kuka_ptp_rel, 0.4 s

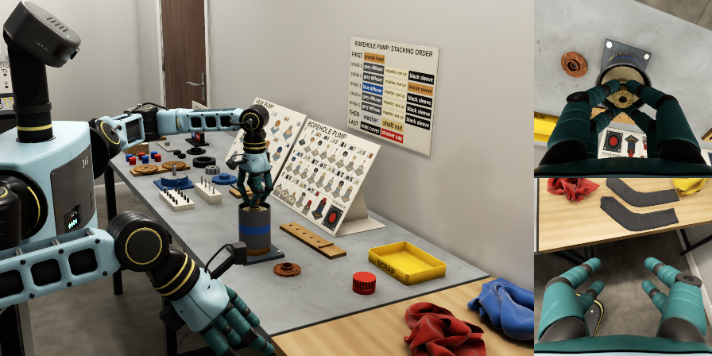R joints 83 96 -75 127 -93 57 -76, 476 -329 240, 60 22 -77, 34 -94 0, 56, tips 19 -36 131, 19 36 131, -19 36 131, -19 -36 131. L joints 35 86 -30 98 -92 95 146, 413 483 161, 0 0 -100, -72 70 0, 6, tips 18 11 131, 19 -11 131, -19 -8 131, -19 7 131. Torso joints 699. Base. Camera 549 -1050 708, -6 95 -30, 100 7 0

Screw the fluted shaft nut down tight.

R: GRIP(57.0)
L: PTP_REL {A1 -0.08, A2 -0.25, A3 0.19, A4 -0.10, A5 -0.07, A6 0.33, A7 -45.13}
L: GRIP(0.0)
L: SET_thumb({thumb_x 0.1, thumb_y -17.6, thumb_z -12.0})
L: SET_index({index_x 0.0, index_y 24.7, index_z -22.8})
L: SET_middle({middle_x 0.0, middle_y 24.4, middle_z -22.1})
L: SET_ring({ring_x 0.0, ring_y -24.5, ring_z -22.9})
